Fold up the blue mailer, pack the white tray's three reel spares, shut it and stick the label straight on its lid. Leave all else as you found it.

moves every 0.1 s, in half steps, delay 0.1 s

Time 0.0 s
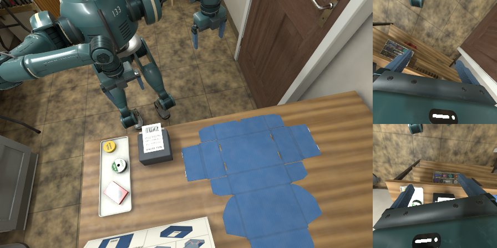C564 R433648357500600500588500548110e359596343 L513637411500600499588501547110e514585487

hold
R500496500 L500496500
R500484500e500484500 L500484500e500484500
R500468500e500466500 L500468500e500466500
R500454500e500456500 L500454500e500456500
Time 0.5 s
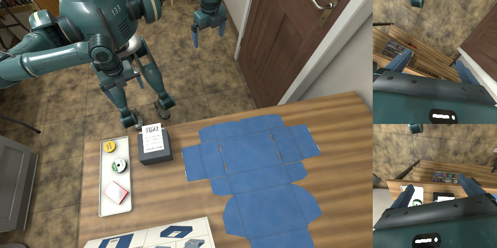C564 R433645357500600500588500548110e359595343 L513634411500600499588501547110e514583487

R500448500e500454502 L500448500e498454500
R500454500e500458500 L500454500e498458500
R500458500e500460500 L500458500e500460500
R500460500e500460500 L500460500e500460500
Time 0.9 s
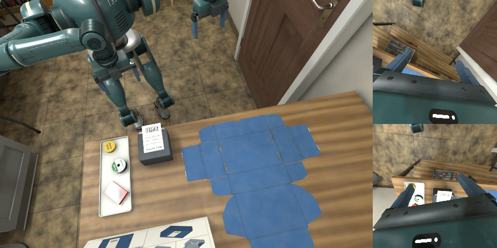C564 R433635357500600500588500548110e359585343 L513623411500600499588501547110e514573487

R500462500e500460500 L500462500e500460500
R500462500e500460500 L500462500e500460500
R500464500e500462500 L500464500e502462500
R500474500e500466498 L500474500e504466501
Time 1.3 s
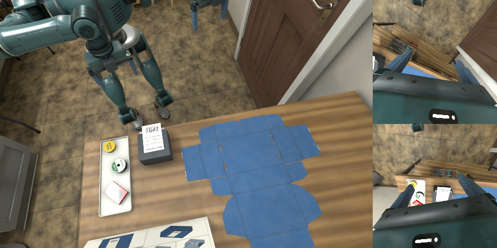C564 R433626357500600500588500548110e359576343 L513614411500600499588501547110e514564487

hold
hold
hold
hold
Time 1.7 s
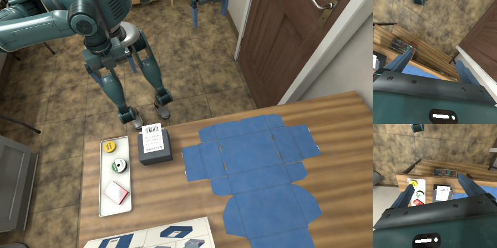C564 R433624357500600500588501548110e359572343 L513613411500600499588501547110e514560487

hold
R513520520519504497460
R524540542538508491460
R530544547542512490460
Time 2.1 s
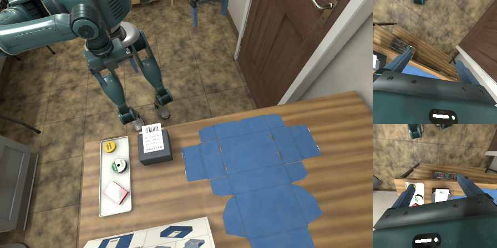C564 R435627361501600510589494546101e359574342 L513612411500600499588501547110e514560487

R530540547542514490463
R531536551546516491500
R533532551550520491500
R539528550554524492500
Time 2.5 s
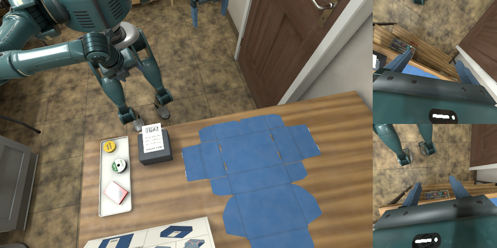C564 R442635372511590542592474530065e360587339 L513612411500600499588501547110e514560487

R541522549556528492500
R542516543556532492500e494566497
R545508535555534494500e492566501 Le500500500
R547502525555536498500
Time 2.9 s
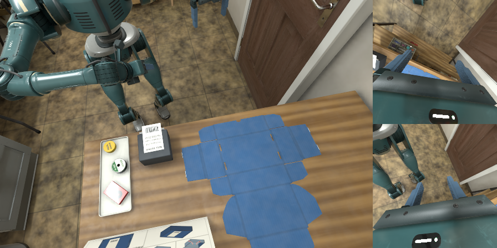C564 R451640382528564571593464495060e360602338 L513613411500600499588501547110e514561487

R548498517557540500500
R552496506558542502500
R555490494558546504500
R555488484557546508500
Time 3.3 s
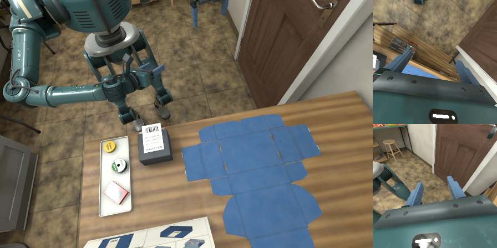C564 R463638385552530580585478453060e358618340 L513612411500600499588501547110e514560487

R552484473559546511500
R552482463559546513500
R549480455557546514500e494528511
R548476446558546515500e499520508
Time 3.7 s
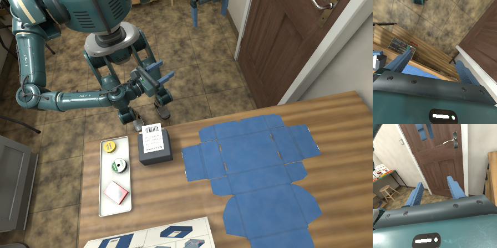C564 R475634378577503564563514424060e357630343 L513612411500600499588501547110e514560487

R547474440562544517500 L500500500
R544468436564542519500
R540462435564542519500
R537456439564540519500
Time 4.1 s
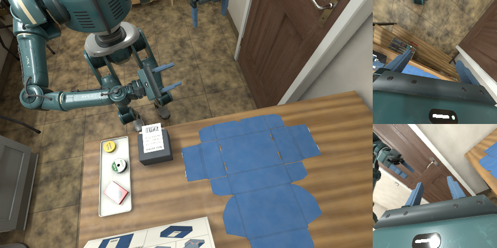C564 R485628365594492534532559426060e357632344 L513612411500600499588501547110e514560487

R535450442566538520500
R532446448566536520500
R527446455564534519500
R521448465564534519500
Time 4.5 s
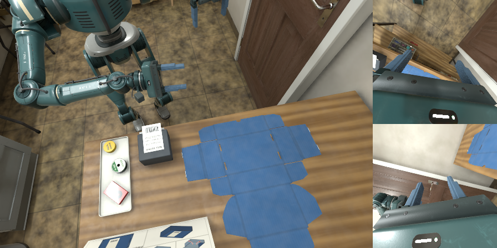C564 R493617353600499504503592461060e362623341 L513612411500600499588501547110e514560487

R516452472564534521500e531424492
R511460477561534525500e533420497
R507472483558534529500e534426503
R500490484556532530500e533436509 Le500494500
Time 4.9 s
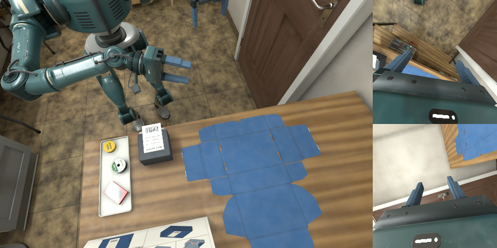C564 R496608347596521483480598510060e368606339 L513612411500600499588501547110e514560487

R496506483554532532500
R495528481552530534500
R493540479550526534500
R491558476550522534500
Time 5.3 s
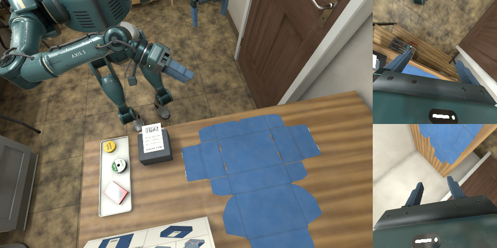C564 R495611343582553477465577553060e376595342 L513612411500600499588501547110e514560487

R491572476550520532500
R491578480549516527500
R490580482549512523500
R490582484548510519500
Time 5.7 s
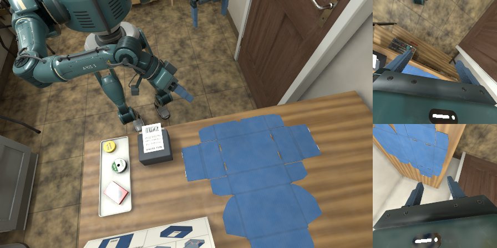C564 R493627338564577492460542581060e383598345 L513612411500600499588501547110e514560487

R490582486544510515500
R489578490543510512500
R489570494539510510500
R492542497523506505500
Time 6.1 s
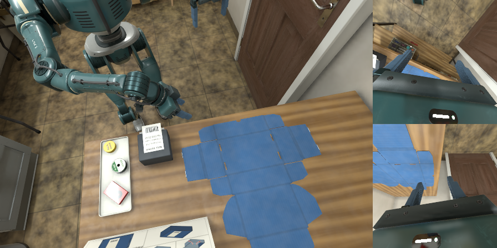C564 R491644335555582516463507593060e389607348 L513612411500600499588501547110e514560487

hold
R500500500
hold
hold
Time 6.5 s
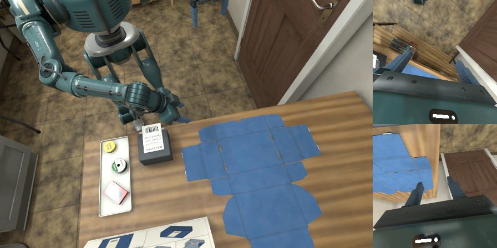C564 R491648335554582520465500594060e390610349 L513612411500600499588501547110e514560487

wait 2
L503502505
L511504510
L516506516498500502500
L521510523495500503500e504522529
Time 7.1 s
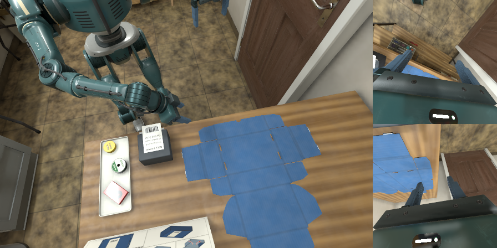C564 R491648335554582520465500594060e390610349 L514613412500600499588501547110e514561488

L524514528495500503500e503526535
L524520532495502503500e505534535
L523528534495504505500e507544537
L522536531495506507500e509554536
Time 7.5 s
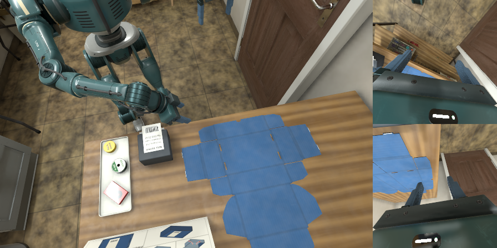C564 R491648335554582520465500594060e390610349 L519616418497600495588505547110e516567495

L516544529495508509500e509564532
Re498494498 L507550521495512509500e510568528
L498554512493518509500e512576518
R500498500 L488560500492524511500e513580506
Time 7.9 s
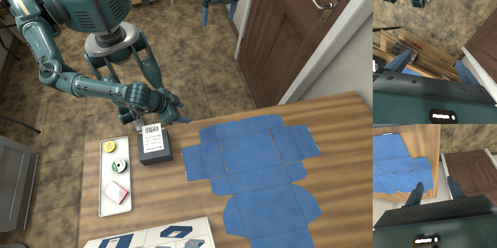C564 R491648335553582520465500594060e390610349 L523625424490599491590513541110e518582503

L476562486492530511500e517586492
L463560474492534511500e517590478
L453554461491540509500e518582462
L445548449489546504500e516574448
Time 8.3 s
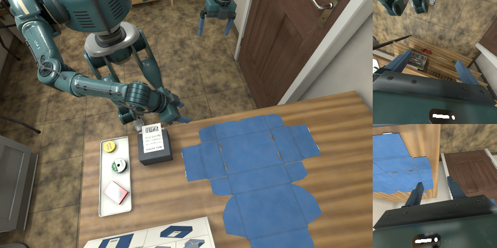C564 R491648335554582520465500594060e390609349 L518638421479597488596523519110e521601501

L436538438488550500500e516568436
L431532435488552498500e513554425
L427522435489556494500e511544415
L424512436489556490500e507532408
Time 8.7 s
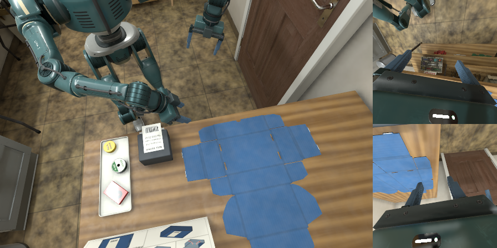C564 R491648335553582520465500594060e390609349 L504647409474596489595524480110e524615487

L428504441490556486500e504516406
L431498447490554484500e501504411
L434496452490552482500e497494413
L443494459493548481500e494484418
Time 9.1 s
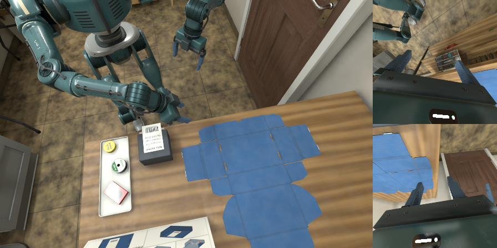C564 R491648335553582520465500594060e390609349 L488649395479597492579512440110e525620466

L448492466493544479500e493478426
L456490471493540479500e490478434
L465490477495534481500e490476444
L470492481496530483500e491476454
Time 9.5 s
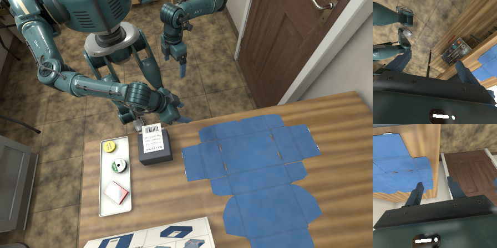C564 R491648335553582520465500594060e390609349 L476647387493599492554497416110e524616449

L478494487496524485500e491480464
L485496490497516490500e495482477
L491498495499510494500
L494498497
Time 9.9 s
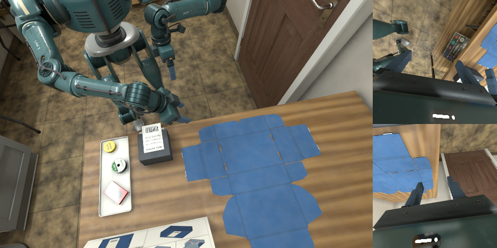C564 R491648335553582520465500594060e390609349 L471646384503599490537490408110e522611440

L498498500500502498500
hold
hold
hold
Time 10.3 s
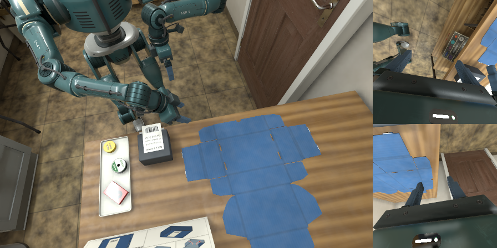C564 R491648335553582520465500594060e390609349 L470646384504599490534489407110e521610439

B502502499
B506506498
B511511496
B515516494
B519520492
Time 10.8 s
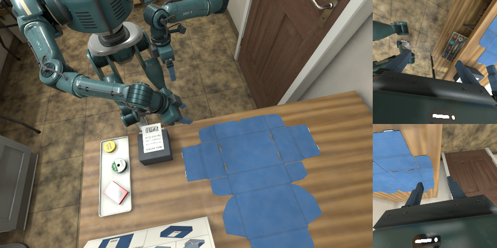C564 R493648333554582520465500594060e393609348 L473645382504599490534489407110e524610437

B523523491
B527527490
B530530488
B532532487
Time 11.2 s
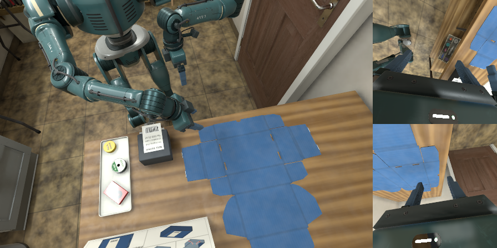C564 R504648327554582518468500595060e404609344 L485646376504599490531489406110e538610430

B533533487
B535535486
B536536486
B536536486
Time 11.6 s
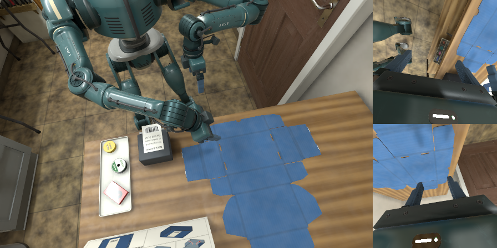C564 R518648316555582516472500596060e419609338 L502646366503599489527489404110e557610418

B535535486
B534534487
B532532488
B529530488
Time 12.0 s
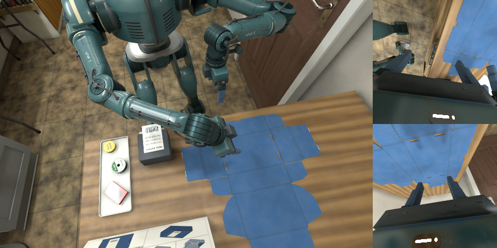C564 R534648304555582514476500597060e436609330 L520646355503599489523489403110e577610404

B527527489
B524524491
B520520492
L500500500 B516516493
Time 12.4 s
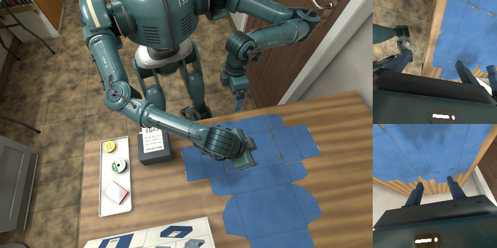C564 R546648294556582512479500598060e448609324 L533646346502599489520489403110e592610393

B511512495
B507507498
hold
hold
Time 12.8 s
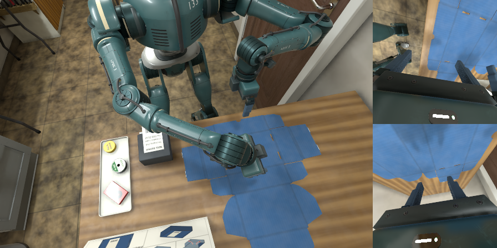C564 R551648290556582511481500598060e454609321 L539646342502599489518489402110e598610388

hold
hold
hold
hold
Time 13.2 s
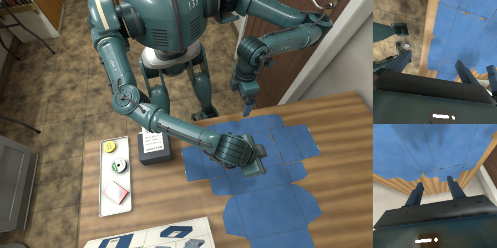C564 R551648290556582511481500598060e454609321 L539646342502599489518489402110e598610388

R500520500 L500522498500500500460
R500544498 L499548496500500500460
R501570496 L499572494500500500460
R499586496 L499588494500500500460
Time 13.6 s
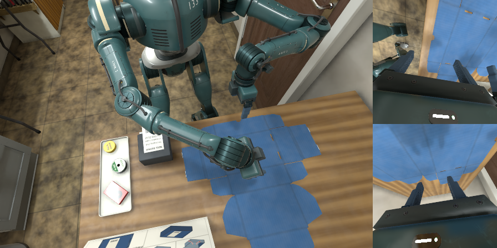C564 R551654290556582511481500598060e454612321 L539653341502599489518489402095e598613388

R499590496 L499594494500500500460
R499584496 L497590493498502500465
R498572498 L497576493
R498556498 L499558496
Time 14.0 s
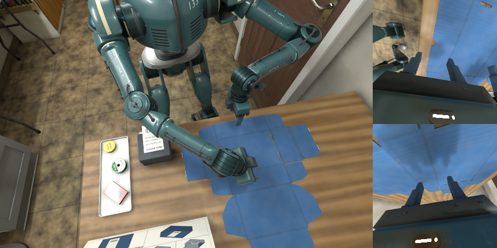C564 R551674289556582511481500598060e457621324 L538673339502599489518489402059e597622390

R500536498 L500538498
R500522500 L500522500
R500516500 L500516500
R500514500 L500514500
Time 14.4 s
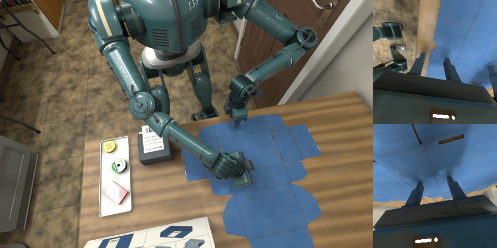C564 R551681288556582511481500598060e459625327 L538681339502599489518488402047e596626391

R500510500 L500508500
hold
hold
L500506500
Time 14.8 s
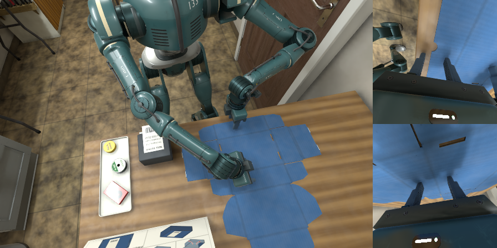C564 R551682289557582511481500598060e460625327 L538682339502599489518488402047e596627392

L500508500
L500506498
hold
hold
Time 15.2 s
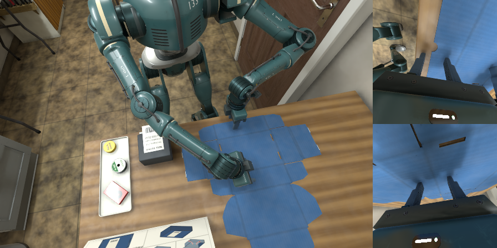C564 R551682289557582511481500598060e460625327 L538683339502599489518489402047e596627392

R500514500 L504504488
R500522500 L505502477
L507502469
L506502473
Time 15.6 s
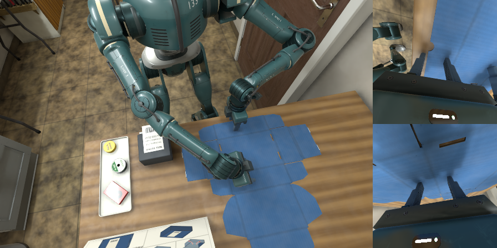C564 R551682289557581511481500598060e461625328 L539683336502599489518489402047e595627391

L505502481
L504498484
L504494484
L504488486
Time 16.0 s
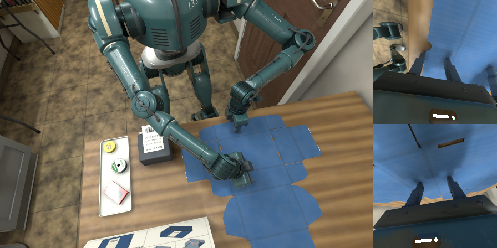C564 R551682288557581511481500598059e461625328 L539683335502600491518491402048e594627389

L504480484
L505474482
L503470480
L502472488
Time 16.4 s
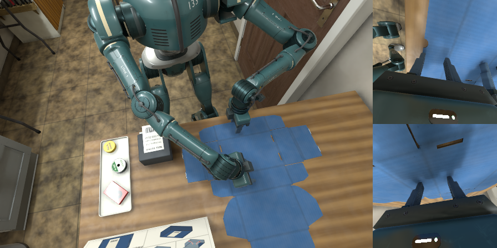C564 R551682288557581511481500598059e461625328 L539678332502599489518489402047e594626388

L504474486
L504480488e501482492
L498492514
L494506540
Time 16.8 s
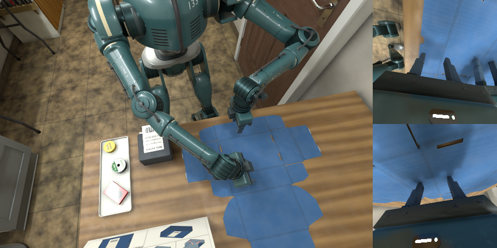C564 R551682288557581511481500598059e461625328 L539673330502599488518488402047e594623386

R499518504 L494524540
R499514504 L496534526
L498524512
hold
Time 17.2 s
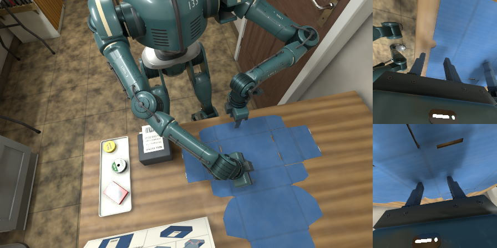C564 R551682288557581511481500598059e461625328 L538678338502599489518488402047e596624390

hold
hold
R499520504 L503518492
R499524504 L504534486
R499526504 L504528484
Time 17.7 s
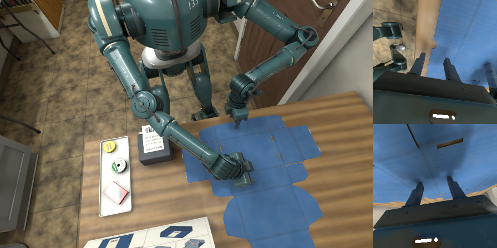C564 R551682288557581511481500598059e461625328 L538680338502599489518488402047e596625391

L505512481
L505504477
L506504473
L505502479
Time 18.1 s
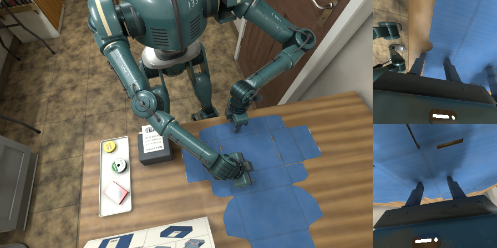C564 R551682288558581511481500598059e461625328 L539683334502599489518489402048e595627389

hold
L505498482
L505494482
L505488482
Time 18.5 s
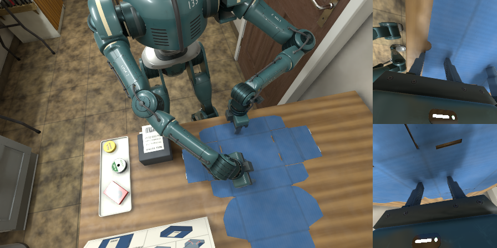C564 R551682288558581511481500598059e461625328 L539683334502600491518491402048e594627388

L505482482
L505478481
L505474477
L506474475
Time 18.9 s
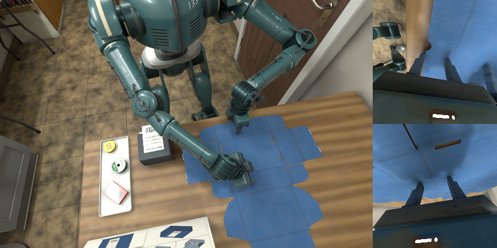C564 R551682288558581511481500598059e461625328 L539680333502600491518491402048e594626388

L503478480
R499526506499500504500 L502480484
L503482490
L497490518
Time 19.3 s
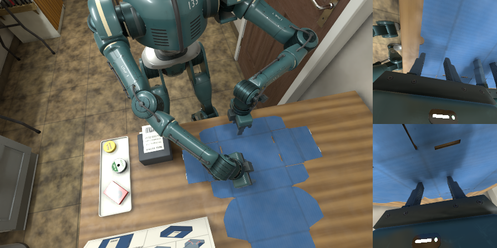C564 R551682288558581511482500598059e461625328 L540675329502599489518489402047e594623386

R499524506 L494502544
R499520506 L494522542
R499514508 L496536526
L498526512
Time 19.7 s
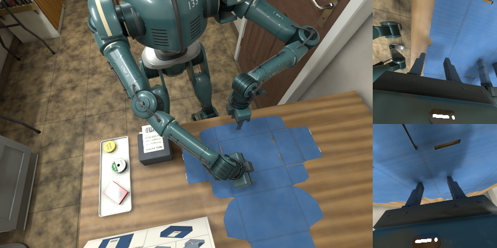C564 R551682288557581511482500598059e461625328 L539675335502599488518488402047e596624389

hold
hold
R499514504
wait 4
R499520504 L503518496
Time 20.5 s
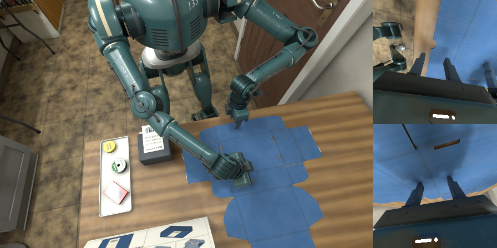C564 R551682288557582510482500598059e460625328 L539678337502599489518488402047e596625390

R499524504 L503534490
R499526504 L504528486
L505514481
L506506475
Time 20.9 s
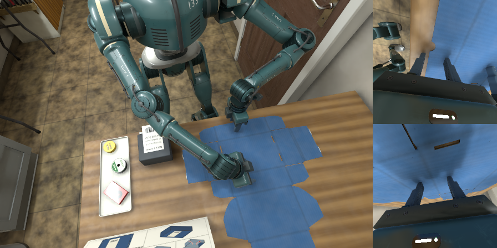C564 R551682288557581511482500598059e461625328 L539683335502599489518489402047e595627390

L506506471
L505504479
L505502479
L505498479
